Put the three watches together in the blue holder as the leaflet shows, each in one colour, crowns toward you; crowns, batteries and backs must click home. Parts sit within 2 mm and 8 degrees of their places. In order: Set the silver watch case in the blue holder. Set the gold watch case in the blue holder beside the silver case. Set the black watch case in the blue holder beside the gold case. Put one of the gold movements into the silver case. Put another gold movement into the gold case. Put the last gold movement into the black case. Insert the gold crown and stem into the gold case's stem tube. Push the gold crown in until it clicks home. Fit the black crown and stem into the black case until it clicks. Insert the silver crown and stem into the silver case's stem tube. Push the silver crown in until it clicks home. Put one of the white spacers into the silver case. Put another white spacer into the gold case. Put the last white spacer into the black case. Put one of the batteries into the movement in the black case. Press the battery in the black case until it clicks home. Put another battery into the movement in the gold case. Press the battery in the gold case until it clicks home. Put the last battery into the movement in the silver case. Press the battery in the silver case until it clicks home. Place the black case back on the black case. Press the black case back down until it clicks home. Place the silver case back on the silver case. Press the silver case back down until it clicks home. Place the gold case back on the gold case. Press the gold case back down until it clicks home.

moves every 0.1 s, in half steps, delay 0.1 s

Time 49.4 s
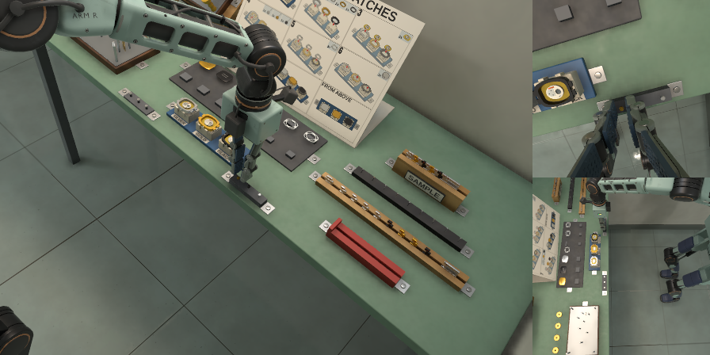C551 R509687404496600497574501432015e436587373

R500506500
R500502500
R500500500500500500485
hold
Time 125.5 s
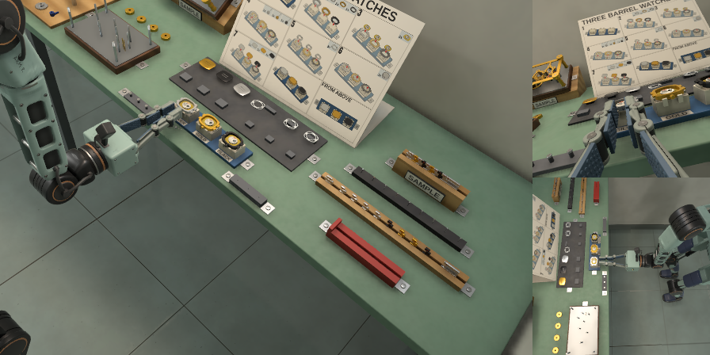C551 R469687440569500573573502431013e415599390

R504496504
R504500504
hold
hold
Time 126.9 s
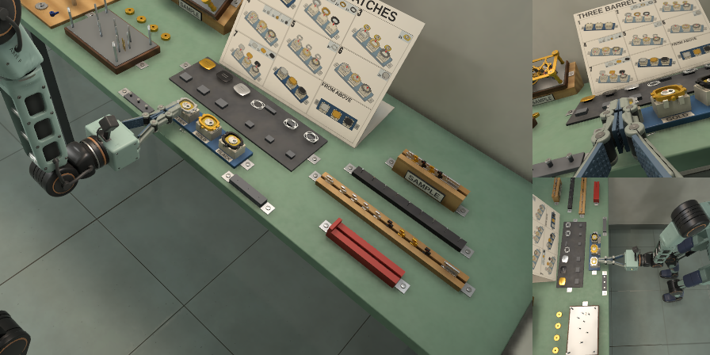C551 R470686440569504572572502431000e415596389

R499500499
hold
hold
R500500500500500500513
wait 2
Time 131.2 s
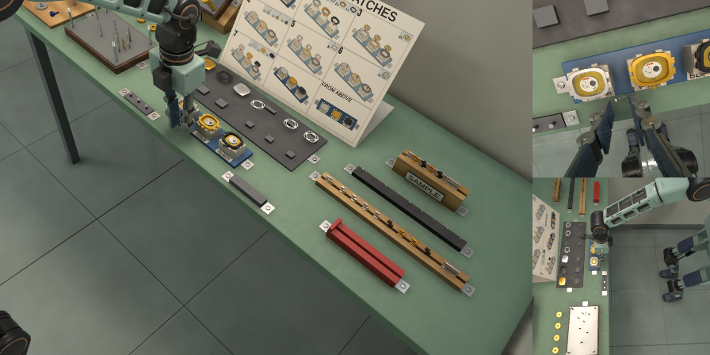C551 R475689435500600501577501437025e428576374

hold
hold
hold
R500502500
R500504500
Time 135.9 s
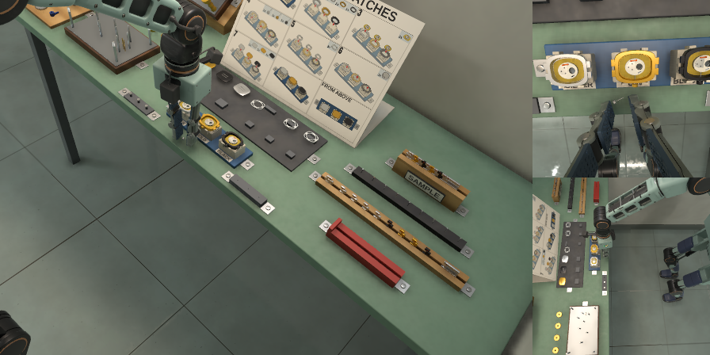C551 R478689428500600500584500446024e430573371

R493496507500570500500
R493498507500570500500
R494498506500572500500
R494500506500570500500
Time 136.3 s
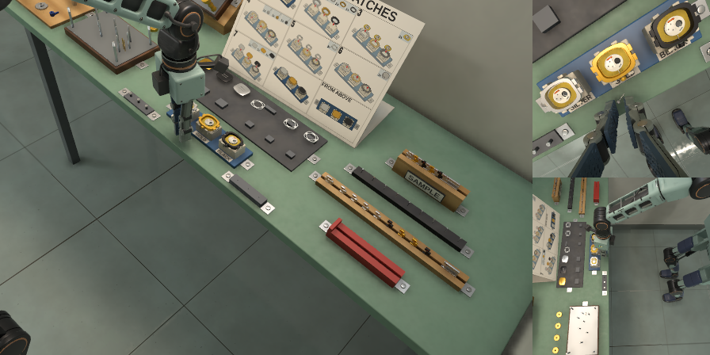C551 R476688429500600500547500412012e426573374

R494500506500572500500
R494500506500570500500
R496502504500562500500
R497504503499548499500
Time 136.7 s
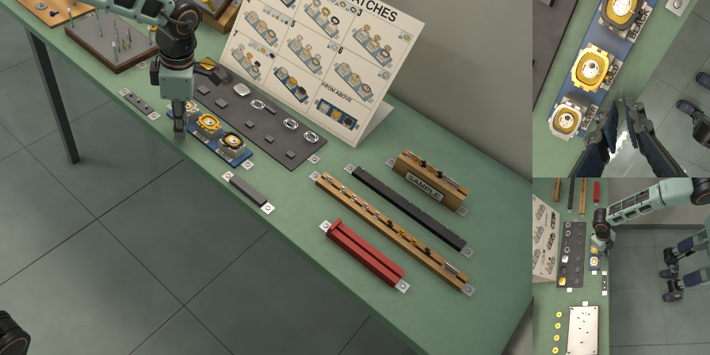C551 R475688431499600501496501400012e422574377

R499502501500532500500
R499500501501518499500
R500500500501508499500
hold
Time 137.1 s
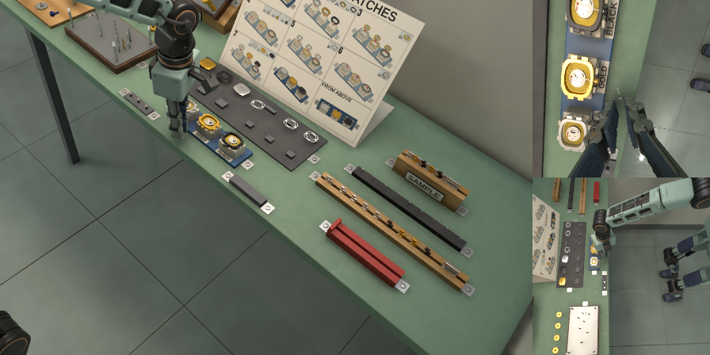C551 R475688431500600501470501405012e420575378

hold
R500512500
R499520499499498501500
R499522499
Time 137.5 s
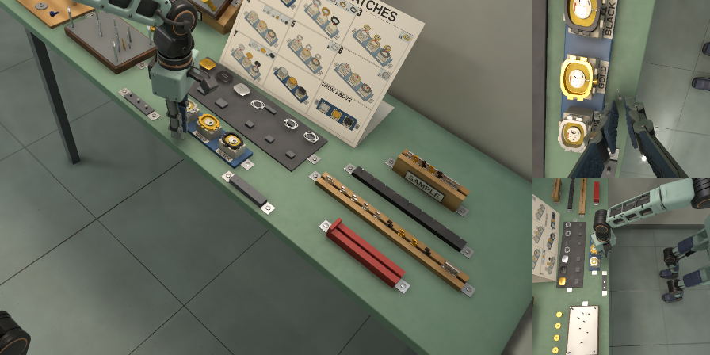C551 R474689431500600501469501405013e420575378

R500514500500500500500
R499508501
hold
hold
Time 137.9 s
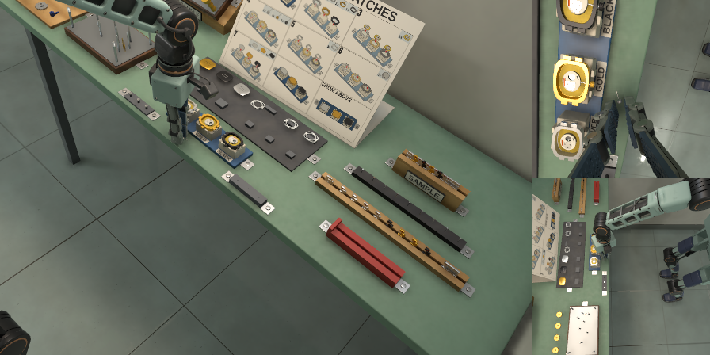C551 R474692431500600500470500405012e420577379

R499504501500500500494
R499504501500500500494
R499504501500500500494
R500502500500500500494
hold
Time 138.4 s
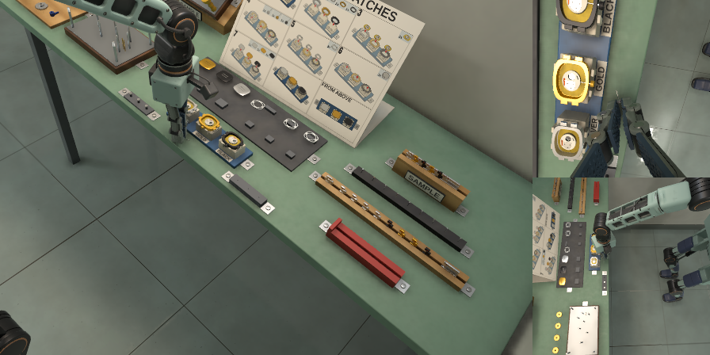C551 R474693431500600500470500405006e420577379

hold
hold
hold
R500476500
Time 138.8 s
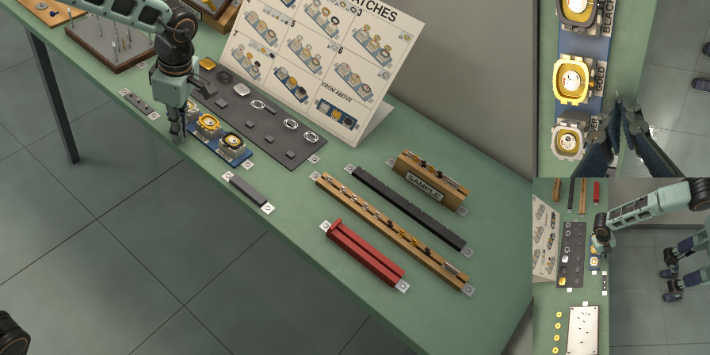C551 R474693431500600500470500405005e420577379

R500452500500496500500
R496452504500474500500
R490472507499450501500
R486486514499430501500
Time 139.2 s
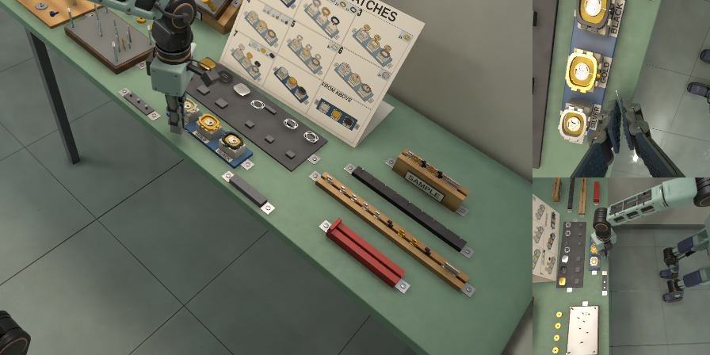C551 R473685432500600500483500402005e419573377

R483490514500418500500
R479494515500412500500
R479496515500416500500
R483500514500428500500
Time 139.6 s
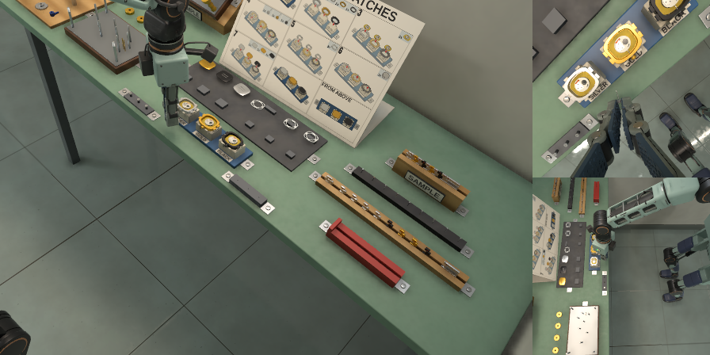C551 R469683435500600500549500413005e421571375

R489502508500444500500
R493504504500464503500
R496504504500478503500
R499502501500486500500
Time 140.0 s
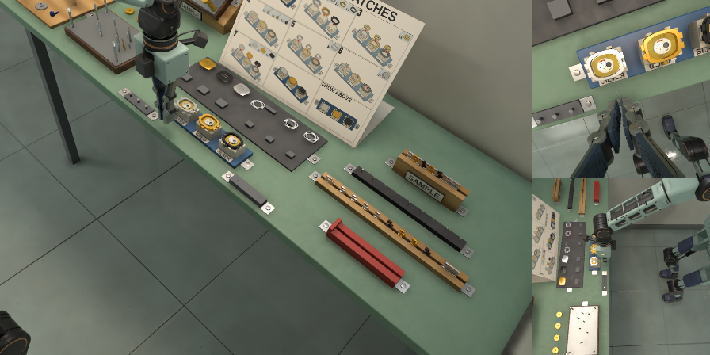C551 R467683436499600500572500431005e422571374

R500500500501492499500
hold
R500500500500500500500
hold
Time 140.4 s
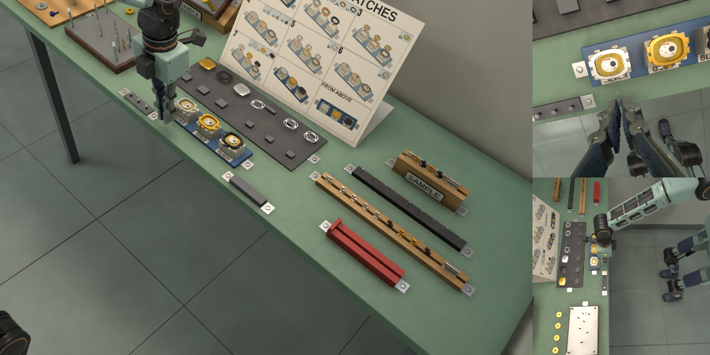C551 R467683436500600501576501435005e423571374

hold
R503502503
R507502504
R508502506
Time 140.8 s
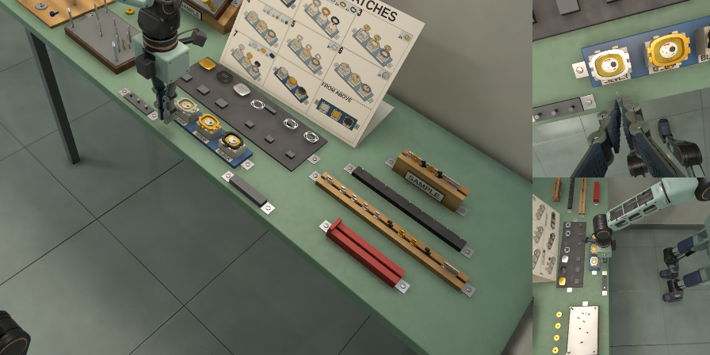C551 R467684437500600500576500435005e423571374

R507500507
R506500509
R507500510
R507502507
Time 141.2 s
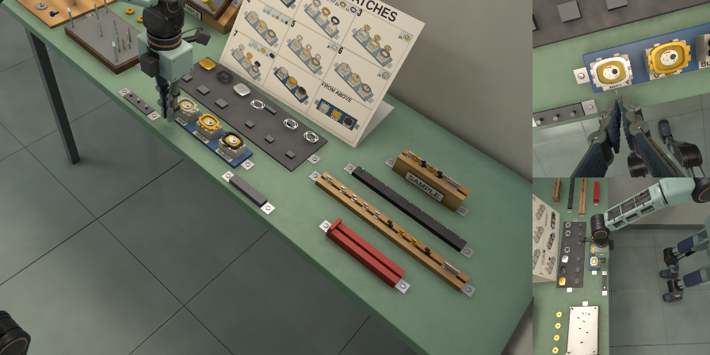C551 R469684439500600500576500435005e424573375

R506500506
R504500504
R506500506
R506500509
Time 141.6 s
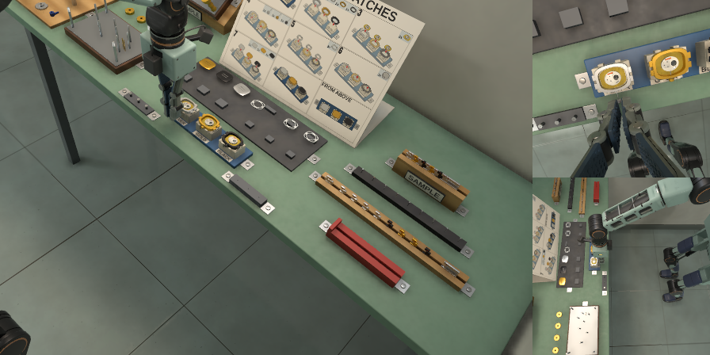C551 R470684440500600500576500435005e425575375

R506500509
R506500506
R504500504
R503502503
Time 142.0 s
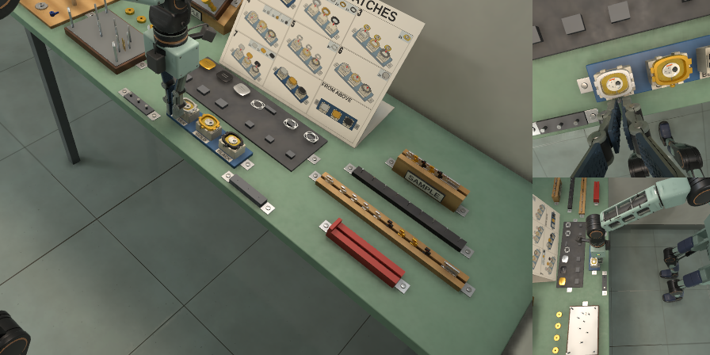C551 R472684441500600500576500435005e425577376

R503502503
R503500503
hold
hold
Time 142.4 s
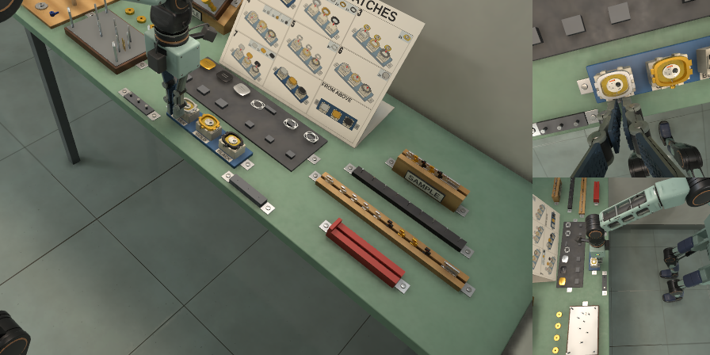C551 R472684441499600500576500434005e426578377

hold
R503500503500500500510
R503500503500500500507
hold
hold
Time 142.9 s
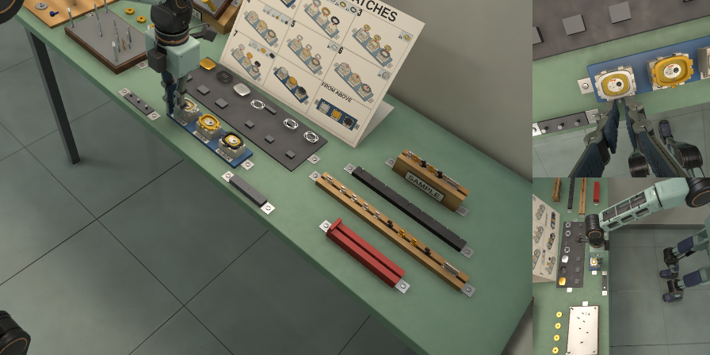C551 R471684442499600500576501434016e426578377

R501502501501500499500
R499502499501502499500
R497502494501504499500
R492502491
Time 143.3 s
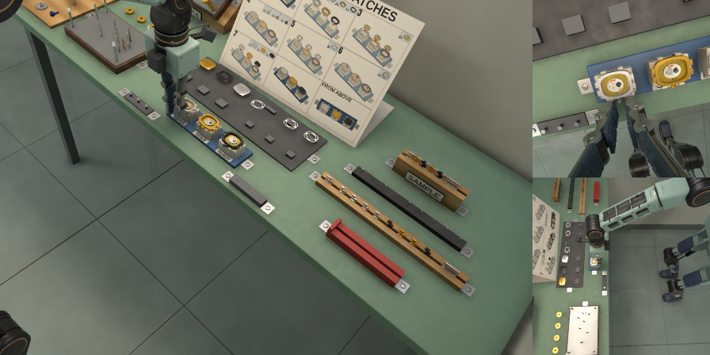C551 R472684441499600500575500434013e426578377

R492502491500502500500
R497500497500502500500
hold
hold
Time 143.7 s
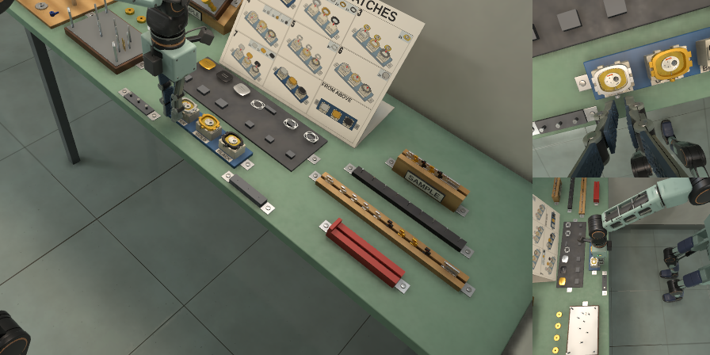C551 R470684440500600500574501432013e425576376

R500500500500500500487
hold
hold
hold
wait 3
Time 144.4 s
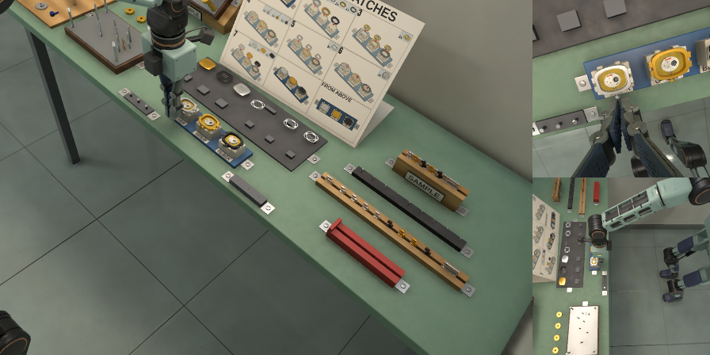C551 R470684440500600500574501432000e425576376

hold
hold
R503500503
R506500506
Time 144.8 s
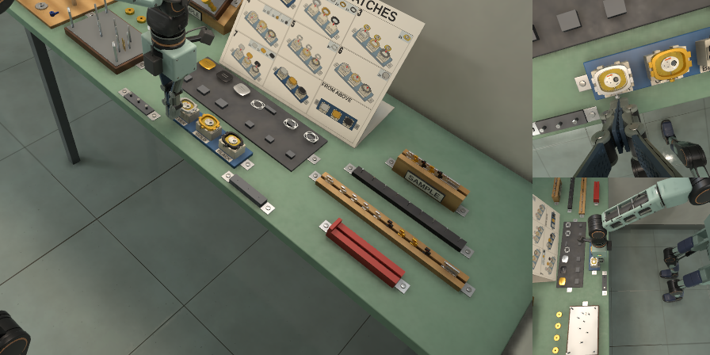C551 R470684440500600500574501432000e425576376

R507500507
R506500506
hold
hold
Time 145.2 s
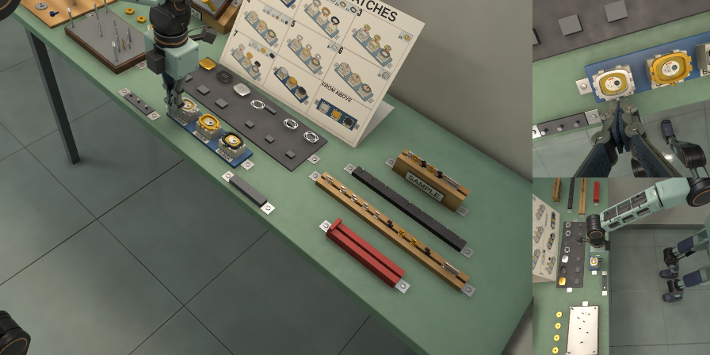C551 R471684441499600500574501432000e425577376

hold
R497500497
R494500494
R493500493
R496500496
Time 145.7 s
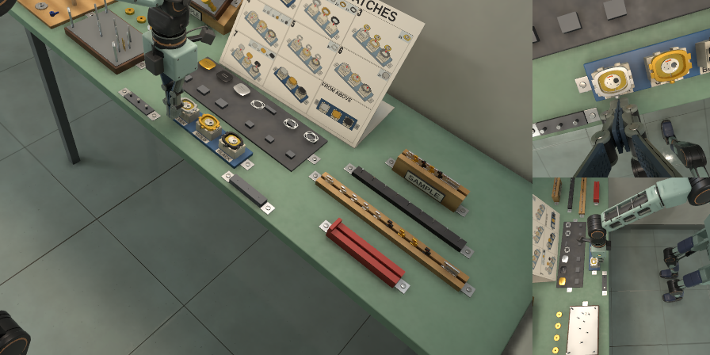C551 R471684440500600500574501432000e425576376

hold
hold
hold
R501488499501500499500
R507476493503500497540
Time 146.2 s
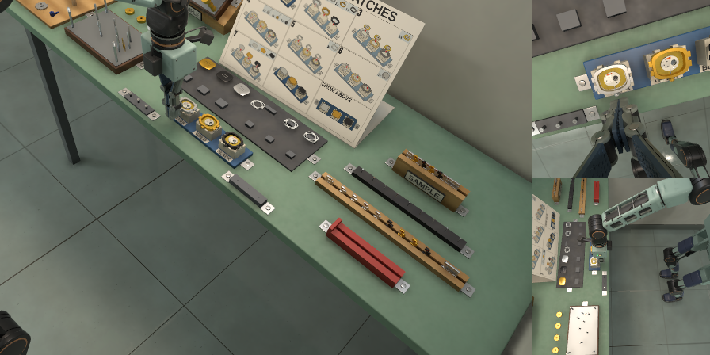C551 R470684440500600500574501432000e424574375

R524464479506500494500
R544460465509500492500
R560464455509500492500
R561478454507500493500
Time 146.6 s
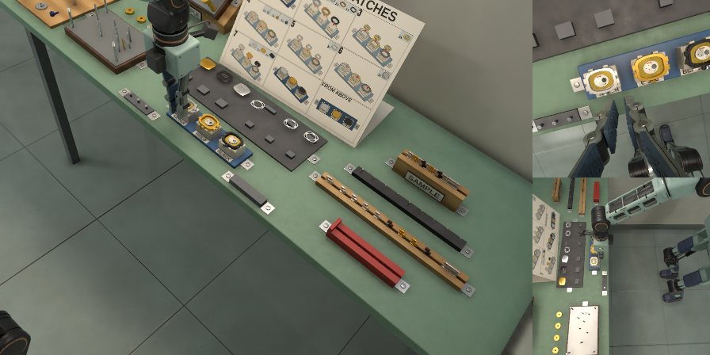C551 R475677436504600505574500432019e424568371

R551490461506500494500
R536496471504500496500
R523496480
R514498489501500499500
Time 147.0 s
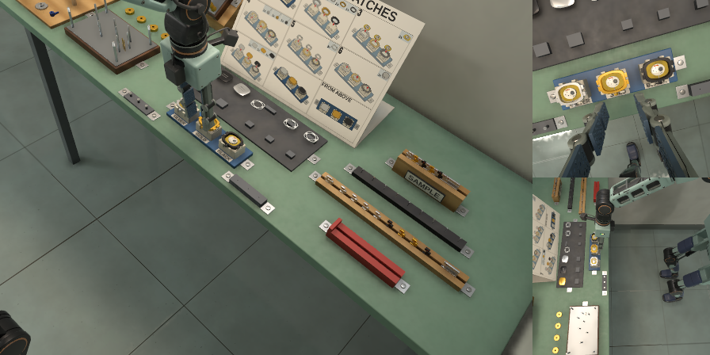C551 R487674427509599510574500432040e428563364

hold
R501502499
hold
hold
B501500500
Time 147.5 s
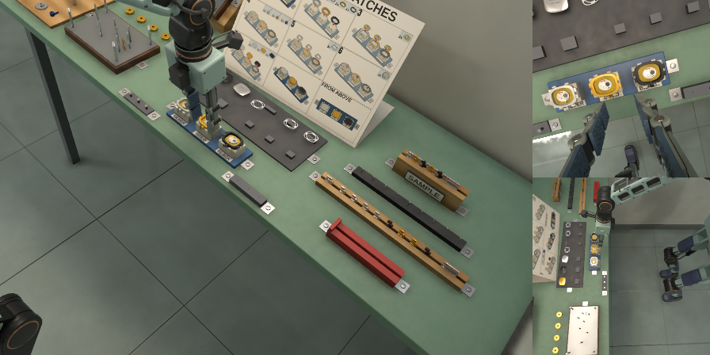C551 R488674426509599510574500432040e429563363

B508501500
B521504500
B536507500
B548509500
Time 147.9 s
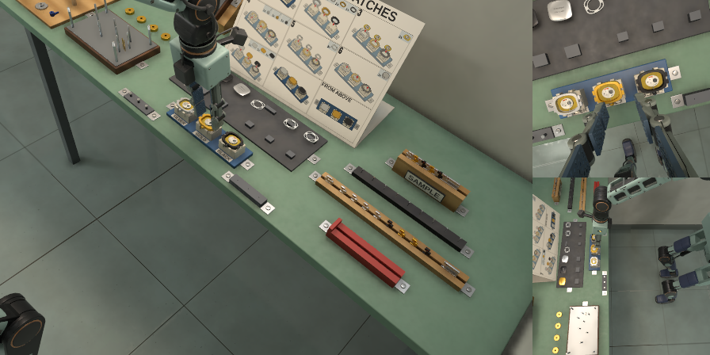C551 R491674430509599511574500432040e431563366

B555510500
B558511499
B556511499
B551509500
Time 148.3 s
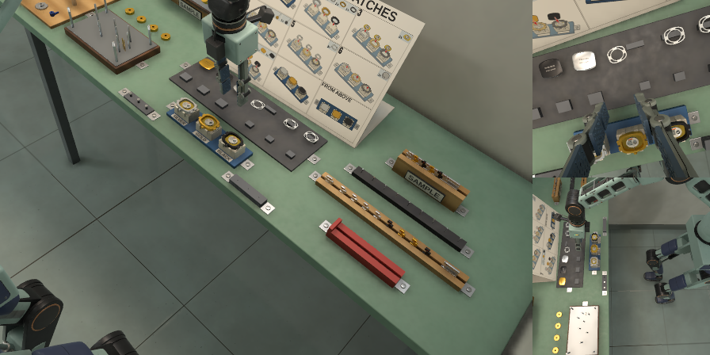C551 R504674451509599510574500432040e443563386

B540507500
B528505500
B513503500
hold
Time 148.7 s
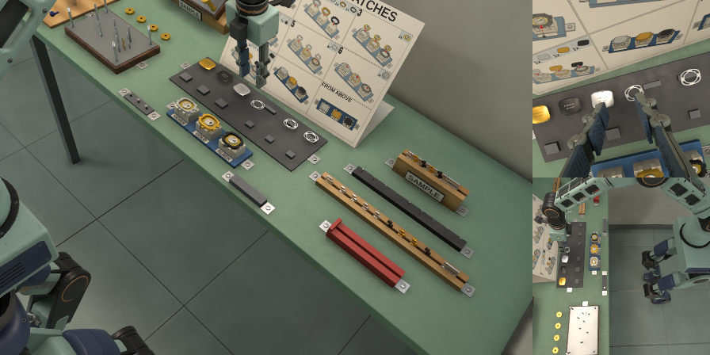C551 R513674465509599510574500432040e453563402

hold
hold
hold
hold
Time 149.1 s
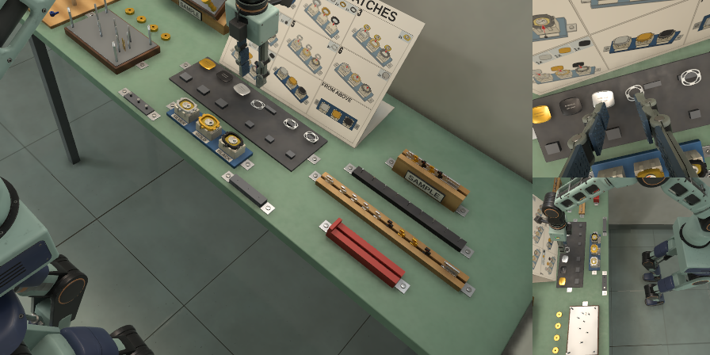C551 R513674464509599510574500432040e453563402

R514492489501500499500
R533486476503500497500
R557494458503498497500
R574508444504498496500
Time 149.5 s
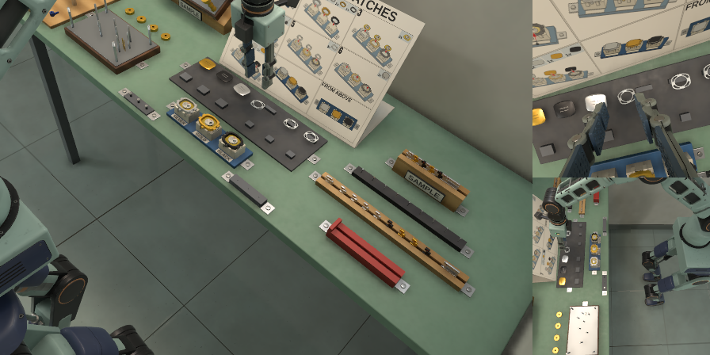C551 R518672461510599512574500432040e454562400

R581526440504500496500
R575534445504500496500
R558540457504498496500
R538538471
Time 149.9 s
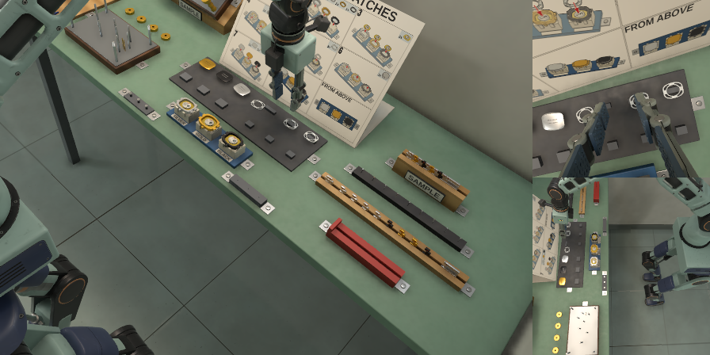C551 R534678449513598515574500433040e463565394

R518528485501500499500
R507518496
hold
R500502500
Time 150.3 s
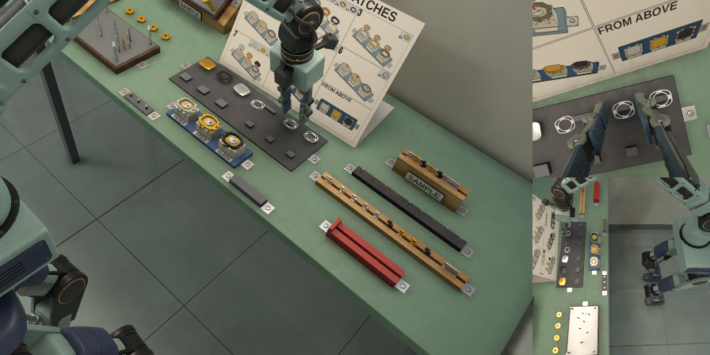C551 R538684446513598516575501433040e468568392

R500500500
hold
R500502500
R499510499
R499520499501500499500
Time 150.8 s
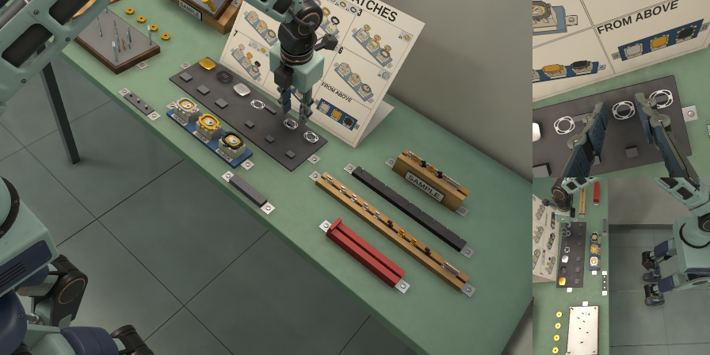C551 R538684446514598516575500433040e468568393

R499522499
R500516500
hold
R500502500
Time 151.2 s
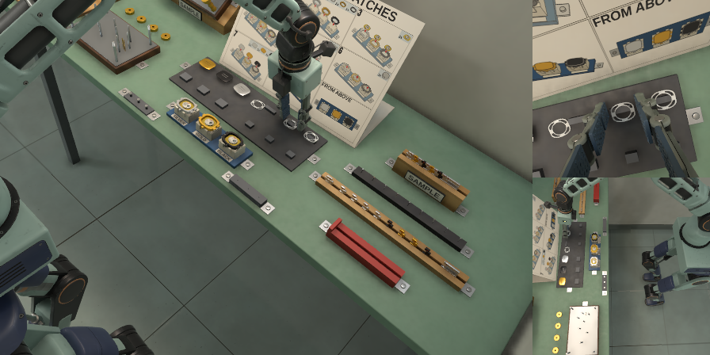C551 R538688446514598516575500433040e469570393

R500500500500500500489
hold
hold
hold
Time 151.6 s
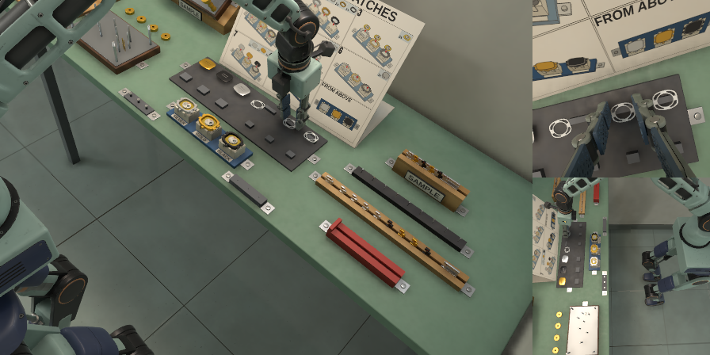C551 R538688446514598517575501433033e469570393

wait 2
R501488499
R499474499
R484460501
R467452501
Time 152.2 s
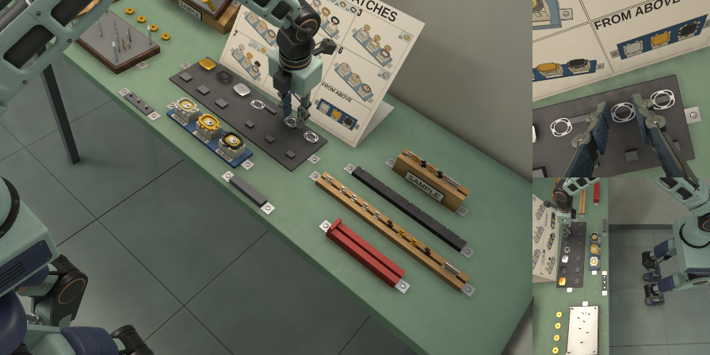C551 R538685446514598516575500433033e468568392

R442454504
R422462504
R409470505499502501500
R407478505
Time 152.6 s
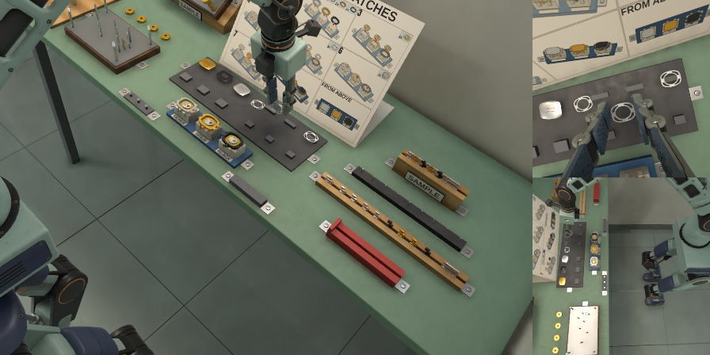C551 R526676446515597517575500433033e459558391

R405486504
R405490504
R404494505
R405500506
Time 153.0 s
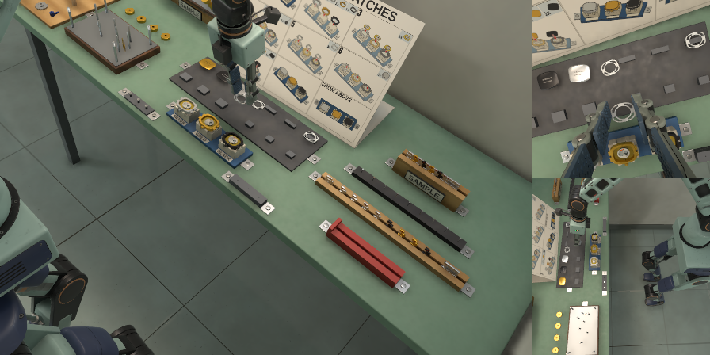C551 R505672447515598516574500433033e446548390

R405508506501500501500
R409512505
R428516504
R452520503
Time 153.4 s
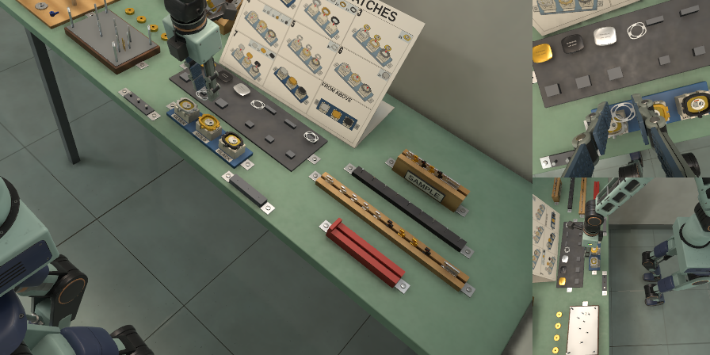C551 R485674449515597517574501433033e435543389

R476518501
R492514500
R497508500500502500500
hold
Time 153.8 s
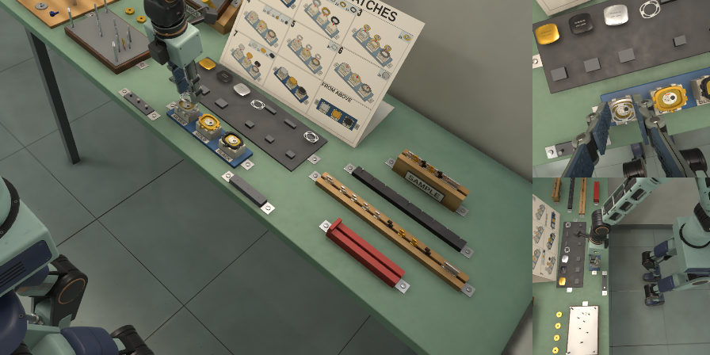C551 R478677449514598517574501433033e433543391

hold
hold
R500510500
R499518499499498501500
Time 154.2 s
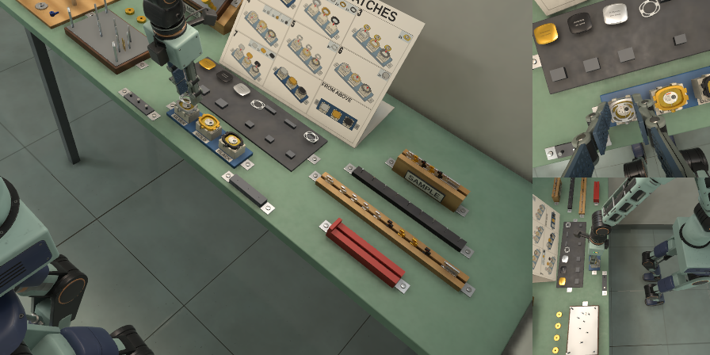C551 R478678449515598517573501432033e433543392

R499518499
R500510500
R500506500
hold
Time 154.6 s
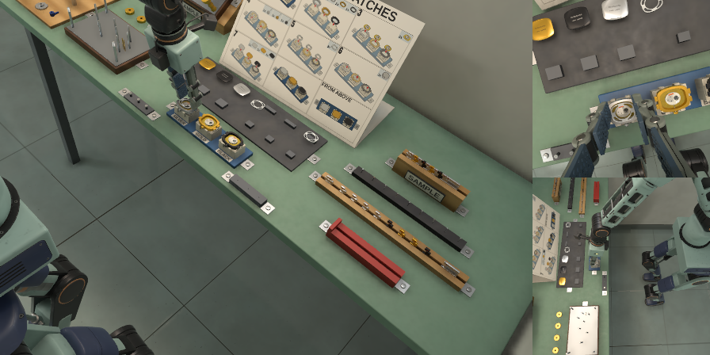C551 R478681449514598516574501433033e434545393

hold
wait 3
R500500500500500500510
R500500500500500500506
hold
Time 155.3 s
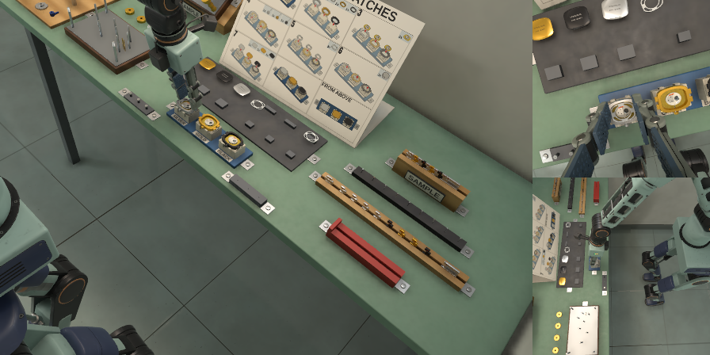C551 R478681449514598516574501433036e434545393

hold
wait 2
R500492500
R503484500
R521474496
